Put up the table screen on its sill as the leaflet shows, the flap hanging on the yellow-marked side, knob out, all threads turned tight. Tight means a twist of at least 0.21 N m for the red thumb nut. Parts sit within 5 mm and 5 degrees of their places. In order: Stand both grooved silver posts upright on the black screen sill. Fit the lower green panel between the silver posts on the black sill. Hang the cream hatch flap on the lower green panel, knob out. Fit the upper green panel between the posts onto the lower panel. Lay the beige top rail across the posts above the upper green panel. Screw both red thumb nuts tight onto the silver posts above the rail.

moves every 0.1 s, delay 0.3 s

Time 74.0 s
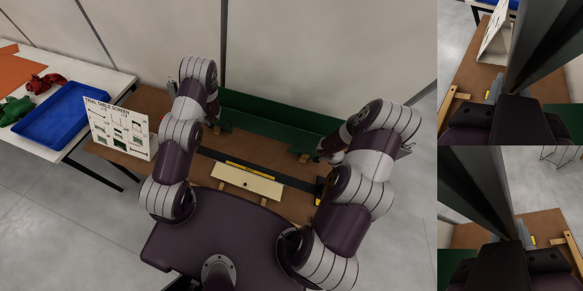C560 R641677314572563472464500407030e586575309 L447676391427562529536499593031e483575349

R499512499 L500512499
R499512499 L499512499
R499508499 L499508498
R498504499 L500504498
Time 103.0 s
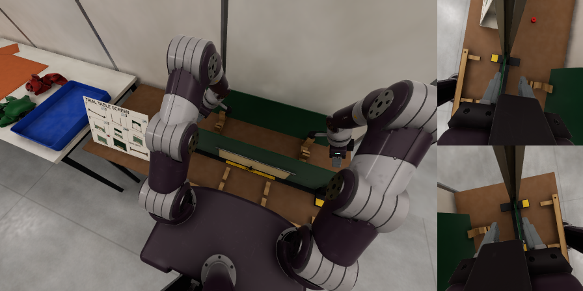C560 R620661329543589484464501407051e577555300 L473660387458589517536499593040e484555336

B541496497
B532497497
B518499498
hold
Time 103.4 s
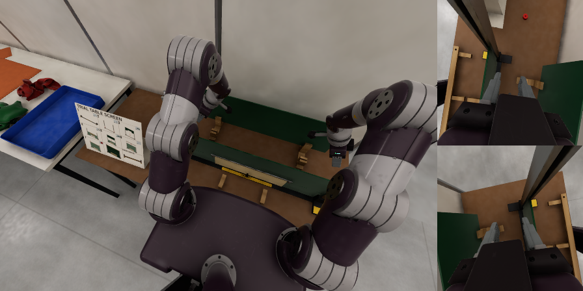C560 R619662328542589483464500407051e575555298 L472661387457589516536500593040e483556334

hold
hold
hold
hold
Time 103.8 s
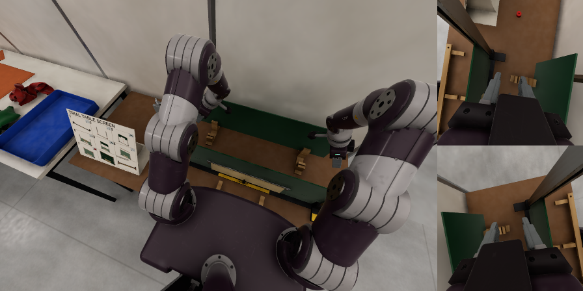C560 R619662327542589484463500407051e575554297 L472660385457589517536500593040e482555333

hold
hold
hold
R499499497
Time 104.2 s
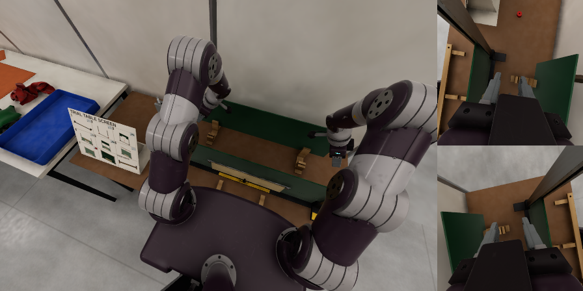C560 R619662328542589484463500407051e576555298 L472661387457589516536500593040e483556335

R500499499 L500499499500500500512
R502499505 L501500505
R504499512 L502499512
R509498524 L504497525
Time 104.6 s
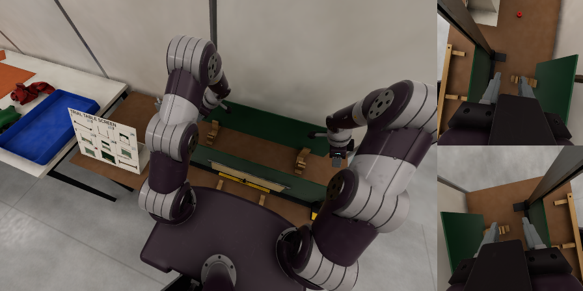C560 R620662328542589484464500407051e576555299 L472660387458589517536500593050e483555335

R515496537 L507496538
R518496546499499500500 L509496547500499500500
R520497551 L509496551
R520496551 L509496552500500501500
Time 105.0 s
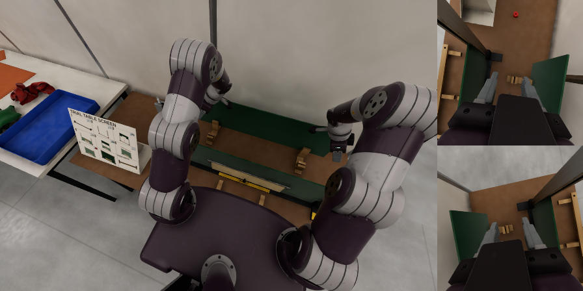C560 R624661339542589483463500407051e578560303 L474660397457589516536500593052e484560340

R520495549500499500500 L509496551
R516496540 L507496540
R511498527 L505497527501500500500
R506498513 L502498514
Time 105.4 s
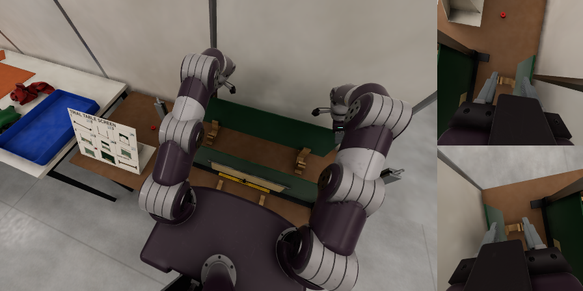C560 R633660360542589482464498407051e581578313 L478658419456589514534502594052e486578350

hold
L499498499
hold
R499499499
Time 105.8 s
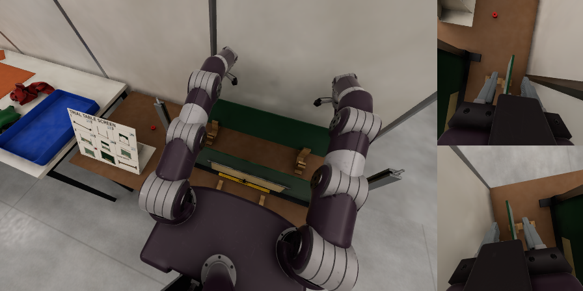C560 R636659367542589482464498407051e583589316 L479658427456589514534501594052e486589353

hold
hold
hold
L499499497
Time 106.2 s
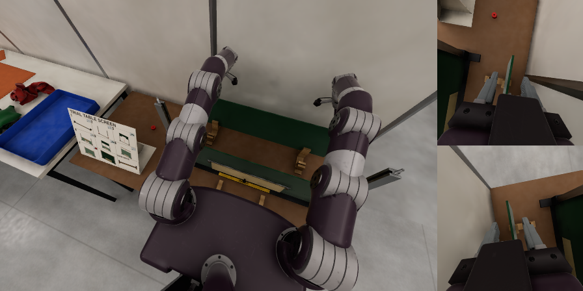C560 R636659368542589482464498407051e583590316 L479658427456589515534501594052e486589354

hold
hold
R500500498 L499500499
R499505498 L499504499
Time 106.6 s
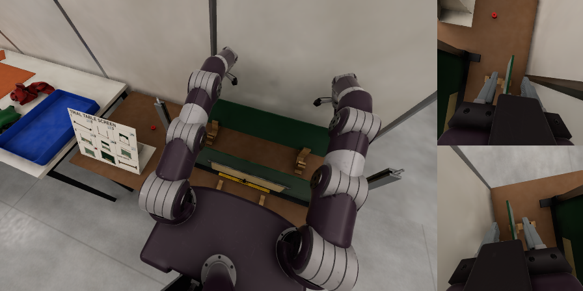C560 R636659368542589482464499407051e583589316 L479658427456589515534501594052e486589353

R499511498 L499511498
R499520498 L499521498
R500528498 L500528498
R499532498 L500531498
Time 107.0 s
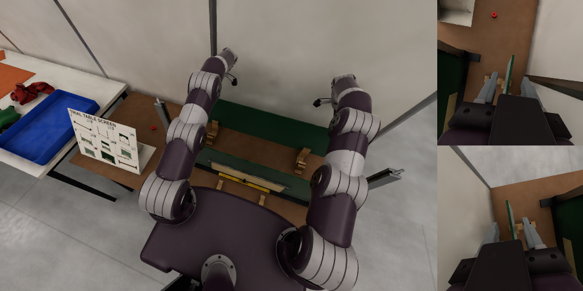C560 R636661367542589482464498407051e583590317 L479659427456589515534501594052e486589354

R499530499 L500529499
R499522498 L499522498
R499514498 L499514498
L499506498
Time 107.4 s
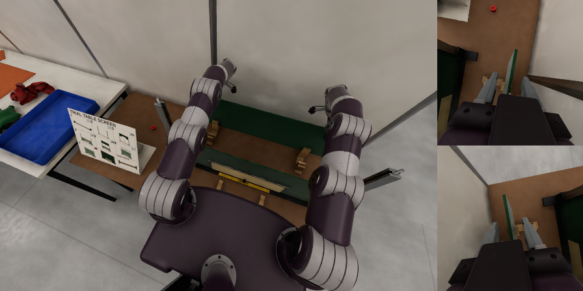C560 R635675367542589482464498407051e583599318 L479673427456589515534501594052e487598355

R499501498
hold
hold
hold
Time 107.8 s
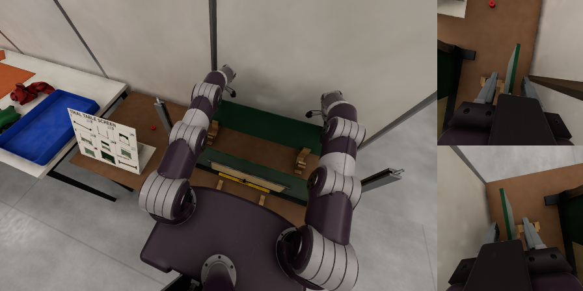C560 R635679367542589482464498407051e584602318 L479677427456589515534501594052e487601356

hold
R499498497
L499498497
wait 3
R500499498500500500460 L500499499500500500460
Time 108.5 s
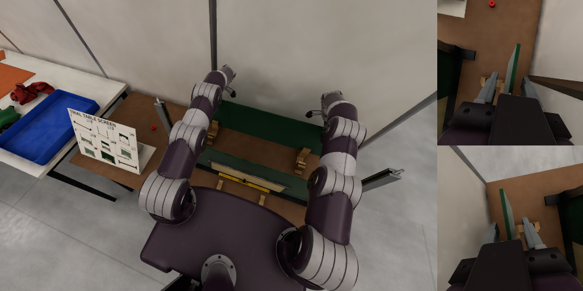C560 R635679367542589482464499407051e584601318 L479677427456589515534501594052e487600355

R500499498500500500460 L500499499500500500460
R499499498500500500460 L499499498500500500462
R499499498500500500486
hold
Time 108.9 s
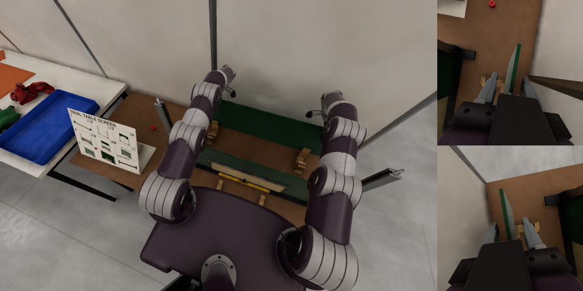C560 R636679367542589482464498407028e584601318 L479677427456589515534501594023e487601356

hold
R499495498 L499495498
R499489498 L499489498
R499477498 L499477498
R499464497 L499464497
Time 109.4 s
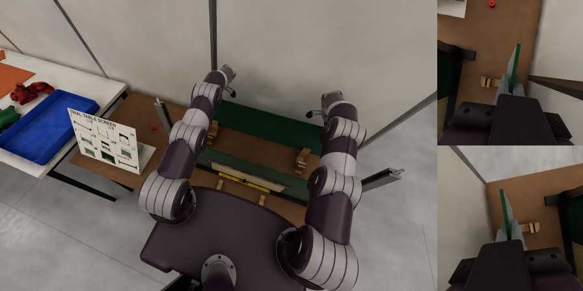C560 R636679367542589482464498407010e584601318 L479677427456589515535501594011e487601356

R498455494 L498455494
R496451490 L497451490500500499500
R494450484 L495449485
R492449479 L493449479
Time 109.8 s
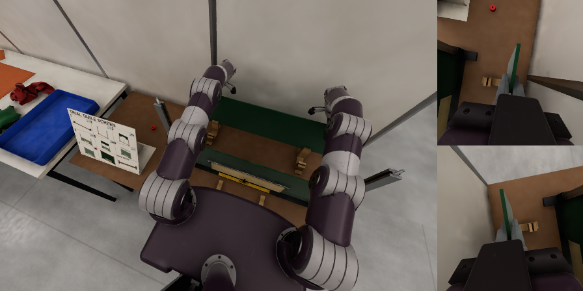C560 R635668366542589482465498407010e583590316 L479666426456589515535501594011e486590353

R491449476 L491449475
R490448474 L490448474
R490448474 L490448474
R490449474 L491448474
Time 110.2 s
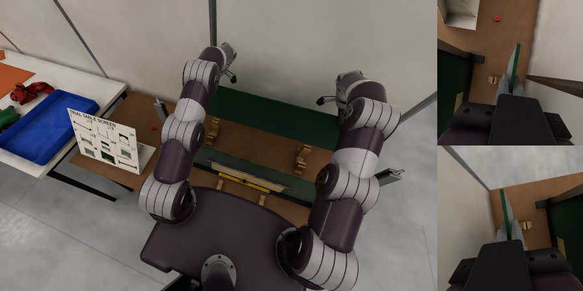C560 R633647360543589483465499406010e580570309 L477646420457589515535501594011e483570346

R490450474 L491449474500500500500
R490449475 L491449474
R490449475 L491448474
R490449474501501500500 L491448475501500500500
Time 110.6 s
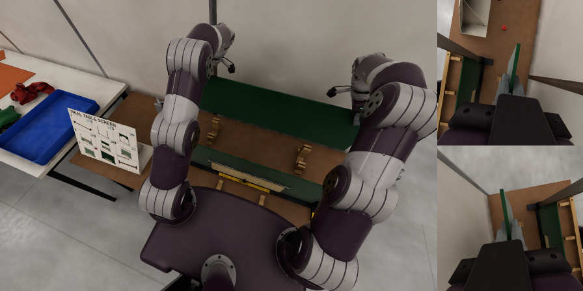C560 R629626350543589483465499406010e575553298 L473625410457589515535501594011e480553334

R490449474 L491449475
R490449475 L491449474
R490449475500500500500 L491449474
R490449475 L491449475
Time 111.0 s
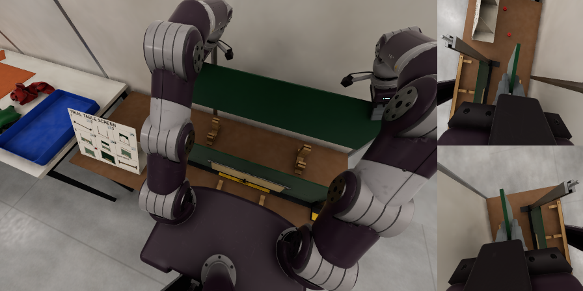C560 R626607341543589483465499407010e571545289 L470606401457589516535500594011e476544325

R489452474 L490451473
R488456471 L489456470
R487465466 L488465465
R484476460 L485476460501500500500
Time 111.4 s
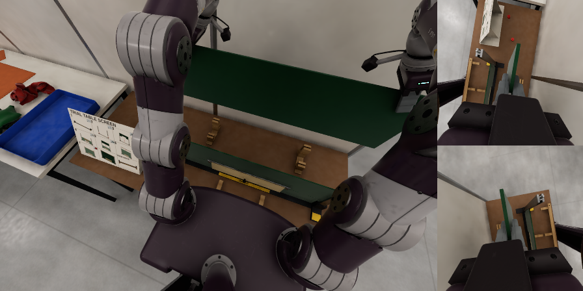C560 R621583330543589483464499407010e565536276 L465582389457589516535500594011e472536312

R483486457 L484486457
R484493459 L485493458
R487498467 L488497467
R491499478 L492498478
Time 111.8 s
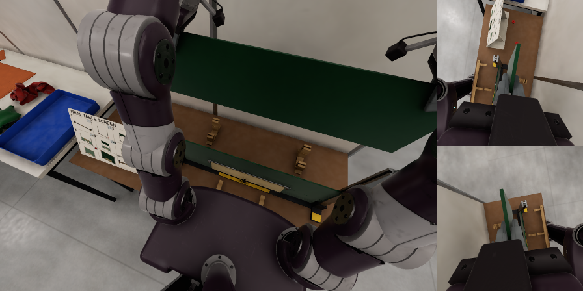C560 R616571315543589484464500407010e558531261 L460570374457589517535499594011e467531296

R495499488 L496499487
R497499494 L499499493
R498499497
R498498498 L500498498
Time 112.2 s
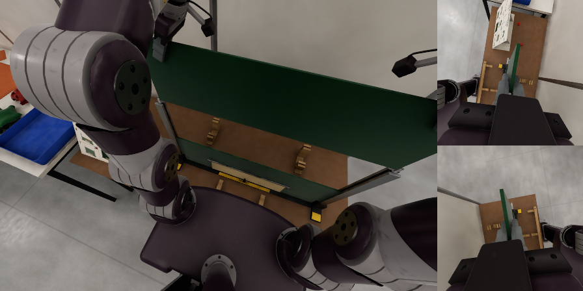C560 R611570304543589484464500407010e554529253 L455569362457589517535499594011e465529287

hold
hold
hold
hold
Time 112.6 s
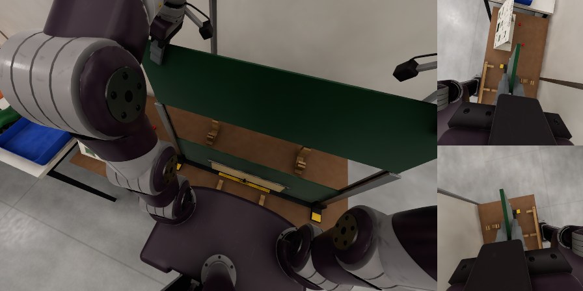C560 R611570302543589483464500407010e553529251 L455569361457589516535500594011e464529285

R499499500 L501499499500500499500
R500499501 L501501501
R501500504500500499500 L502503503
R502500505 L502504504
R502502505 L503505504500500499500
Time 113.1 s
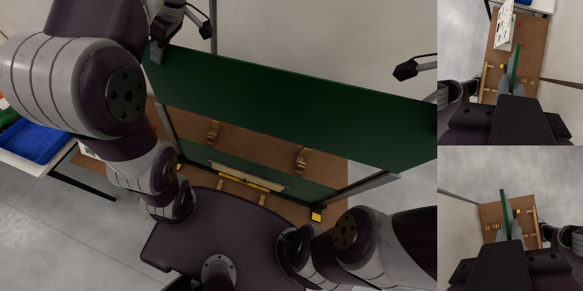C560 R611570303543589483464500407010e554529252 L455570361457589516535500594011e464529286

R502503503 L502506503
R500505501 L500507501
R498505499500500500500 L499506499
R497504499 L497503499
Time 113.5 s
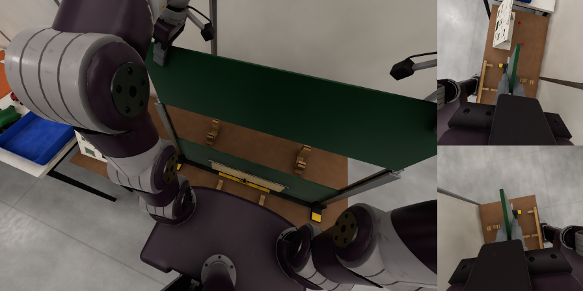C560 R612572305544588483464500407010e555529253 L456573363458589516534499594011e465529287

R497503499 L497502499
R498505499 L498503499
R499507499 L500504498
R500505498 L500504498
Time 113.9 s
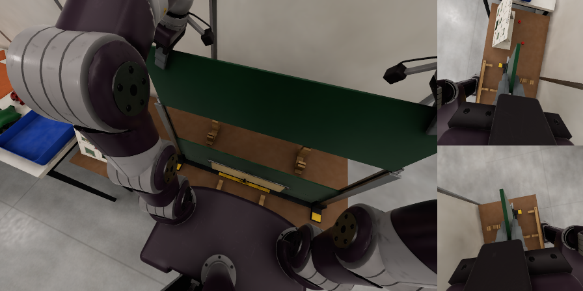C560 R611574305544588483464500407010e554529253 L455575364458589516535499594011e465529288

R500503498 L500502498
hold
hold
hold
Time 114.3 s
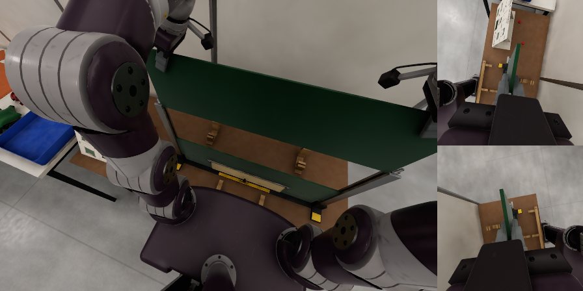C560 R611577305544588484464500407010e554529253 L455577364457589516534499594011e465529287

R500504498 L500503498
R501511498500500500500 L501509498
R501520498 L501519498500500500500
R501530498 L501528498
R500540498 L501539498
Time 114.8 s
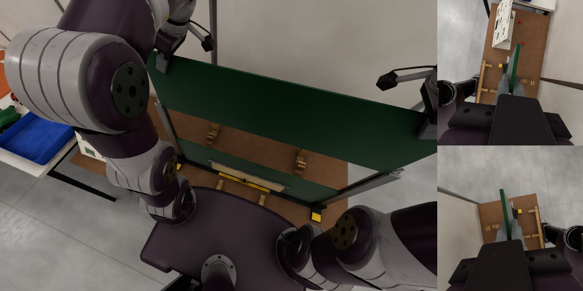C560 R612580305544589484465500407010e554529253 L456580364457589516534499594011e465529287

R499547498 L500546498
R499550498 L500550498
R499551498 L500551498
R498552498 L500552498
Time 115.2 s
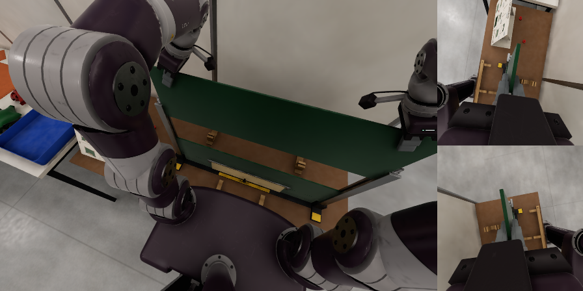C560 R612594305544589484465500406010e555529254 L456594364457589517534499594011e465529288

R498551498500500501500 L500551498
R498543499 L500543497
R498533499 L501534497
R498523498 L501523497
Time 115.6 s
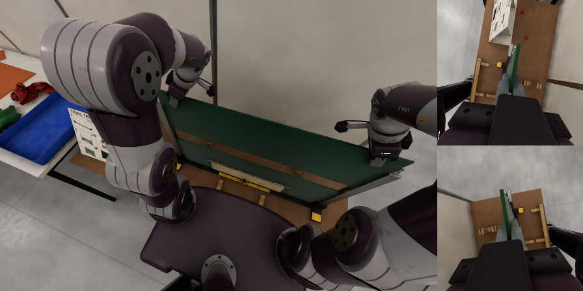C560 R612620305544588484464500407010e559531262 L456619364457589517535499594011e467532297

R498514498 L501514497
R498507498 L500507498
R498504499 L501503498
L501501498
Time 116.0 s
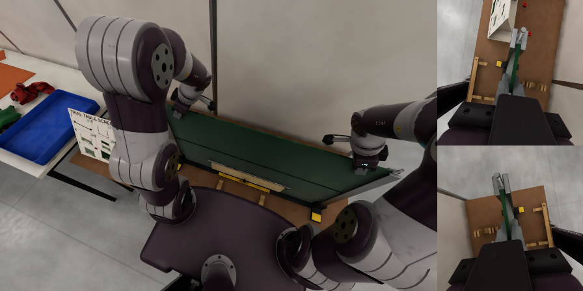C560 R612632304544588484465500406010e562534268 L456631363457589517535500594011e469534303

hold
hold
R499502500500500501540 L501501499500500499540
R499502500500500501540 L501501499500500500540
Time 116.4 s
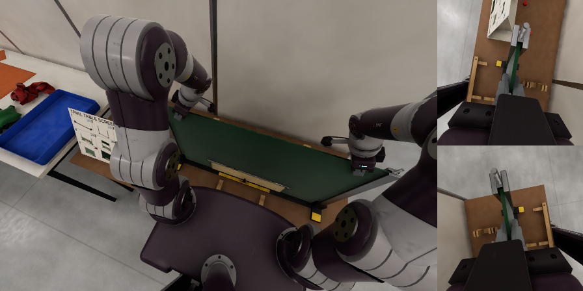C560 R612633305544589484465500406010e563534269 L456632364457589517535499594011e469534304

R499501499500500501531 L500501499500500500538
hold
R500498499 L499498498
R499494499 L500494498
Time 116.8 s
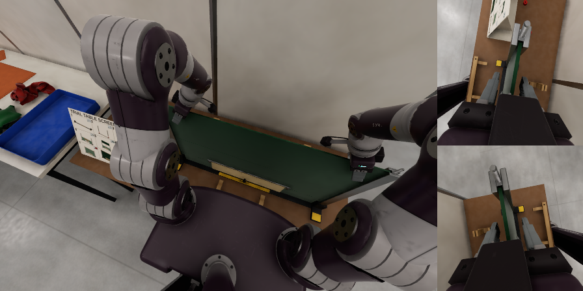C560 R611634305543589484465500406052e563534269 L456632364457589517535499594053e469534304

R498488499 L501488498
R497478500 L502478498
R496469500 L503469498
R496465500 L503466497
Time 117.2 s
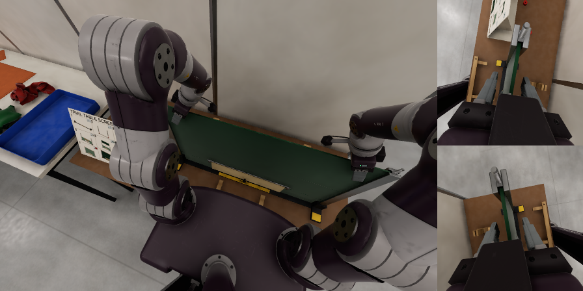C560 R611631305543589484465500406052e562533268 L456630363457589517535499594053e469533302

R496467500 L503467497
R497475501 L503474499
R498484501 L501484499
L500493500
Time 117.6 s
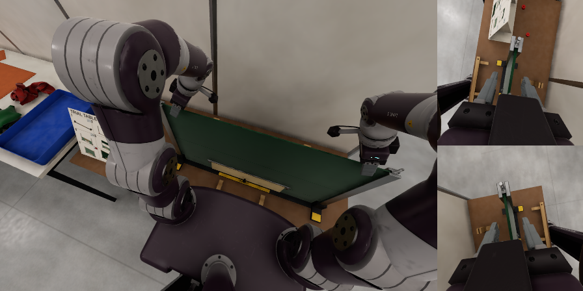C560 R610617306543589484465500406052e558531261 L458617363458589517535499594053e467531295

R500498500
R500499499 L500499499
hold
B499500500
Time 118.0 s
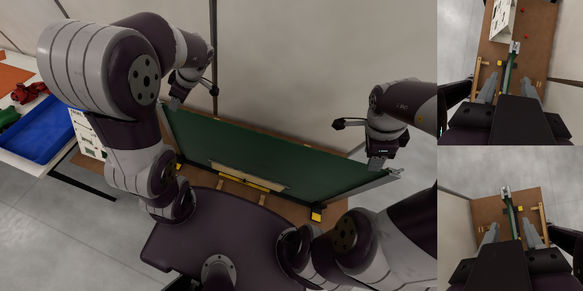C560 R609613306543589484465500406052e557530259 L458612363457589517535499594053e467531293

B491500500
B476500500
B462500501
B456500501
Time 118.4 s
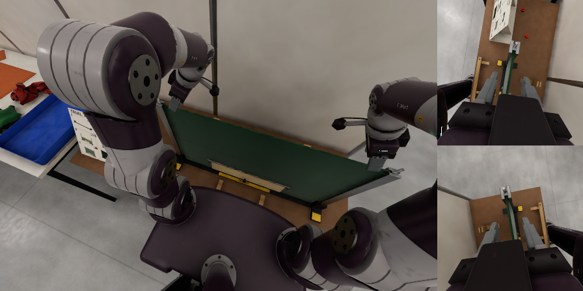C560 R609614306543589484465500406052e557530258 L458612362457589516535499594053e466531292

B459500500
B471500500
B488500500
hold
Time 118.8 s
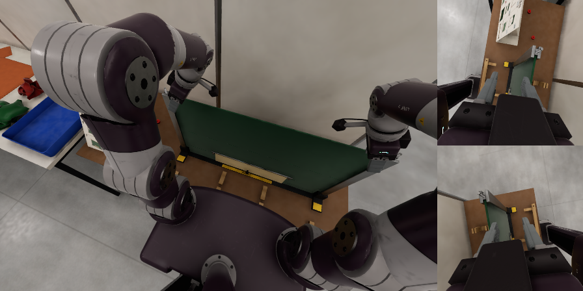C560 R609613306543589485465501406052e557530260 L458611362458589517535498594053e467530294

hold
hold
hold
hold
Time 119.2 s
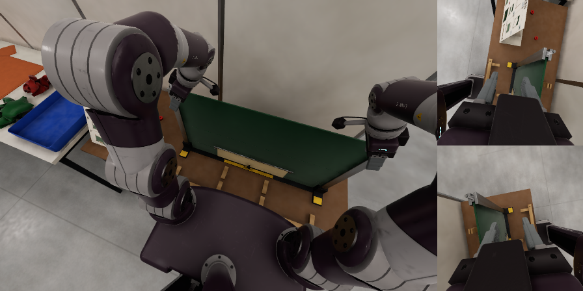C560 R609614306543589483465499406052e557531258 L459613363457589516535500594053e466531292

hold
hold
hold
hold
